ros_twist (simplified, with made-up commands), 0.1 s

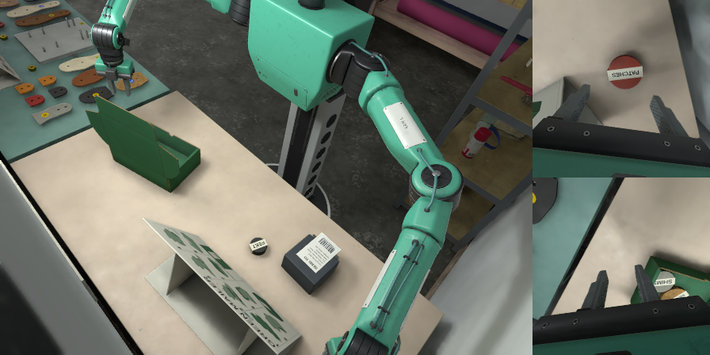R 501 -413 162, -1 -1 -100, -69 72 0, 40. L 629 681 108, -1 0 -100, 57 82 -1, 89. Base. Camera 921 628 987, -51 -40 -76, -71 69 11

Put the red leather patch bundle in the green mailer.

right_twist: {linear: {x: 0.005, y: 0.001, z: -0.003}, angular: {x: 0.00, y: 0.00, z: 0.00}}
right_gripper: {position: 0.040}
left_twist: {linear: {x: -0.001, y: 0.008, z: -0.050}, angular: {x: 0.00, y: 0.00, z: 0.00}}
left_gripper: {position: 0.089}
cmd_vel: {linear: {x: 0.000, y: 0.000}, angular: {z: 0.00}}
